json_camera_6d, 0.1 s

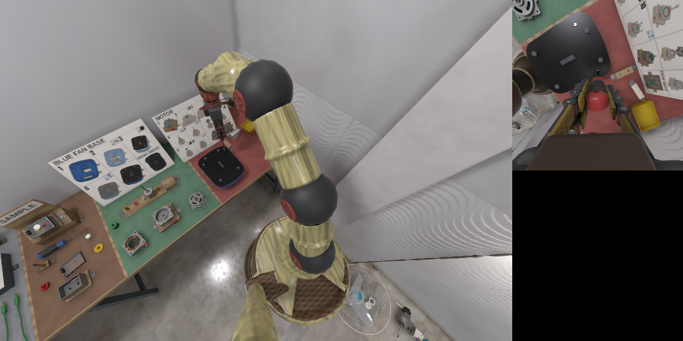R -181 -199 877, 1 49 87, -30 -83 47, 30. Camera 1705, 0 -50 -87
{"arm": {"position": [-0.181, -0.199, 0.877], "rotation": [-0.955, 0.263, -0.137, -0.297, -0.830, 0.472], "gripper": 0.030}}

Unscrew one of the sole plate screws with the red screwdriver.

{"arm": {"position": [-0.182, -0.199, 0.879], "rotation": [-0.657, 0.654, -0.375, -0.754, -0.573, 0.321], "gripper": 0.001}}
